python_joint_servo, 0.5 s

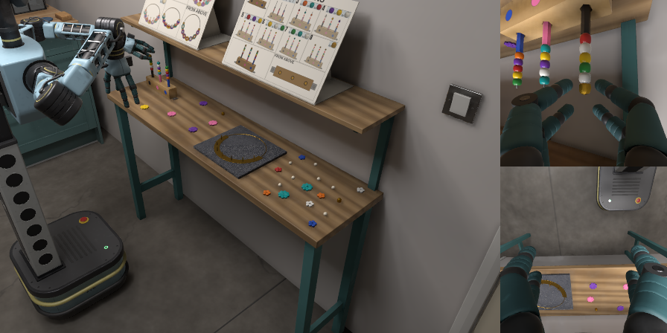R joints 64 110 -27 135 125 -109 -54, 251 -350 1072, 0 0 -100, 0 100 0, 112, tips 19 -66 131, 19 66 131, -19 66 131, -19 -66 131. L joints 80 57 -85 104 -132 34 132, 646 164 971, 79 -37 -49, 43 91 0, 26, tips 19 21 131, 19 -21 131, -19 -21 131, -19 20 131. Torso joints 632. Base. Camera -286 -1594 1706, 54 61 -58, 75 -66 1
right.servo_j([1.119, 1.927, -0.477, 2.362, 2.184, -1.897, -0.941])
right.gripper.move(0.112)
right.move_thumb(0.019, -0.066, 0.131)
right.move_index(0.019, 0.066, 0.131)
right.move_middle(-0.019, 0.066, 0.131)
right.move_ring(-0.019, -0.066, 0.131)
left.servo_j([1.401, 0.987, -1.489, 1.810, -2.296, 0.594, 2.299])
left.gripper.move(0.026)
left.move_thumb(0.019, 0.021, 0.131)
left.move_index(0.019, -0.021, 0.131)
left.move_middle(-0.019, -0.021, 0.131)
left.move_ring(-0.019, 0.020, 0.131)
torso.move(0.632)
base.move(0.000, 0.000, 0.000)

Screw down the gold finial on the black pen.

right.servo_j([1.120, 1.928, -0.478, 2.365, 2.184, -1.895, -0.941])
left.servo_j([1.333, 0.805, -1.422, 1.864, -2.754, 1.128, 2.864])
left.gripper.move(0.010)
left.move_thumb(0.019, 0.013, 0.131)
left.move_index(0.019, -0.012, 0.131)
left.move_middle(-0.019, -0.014, 0.131)
left.move_ring(-0.019, 0.012, 0.131)
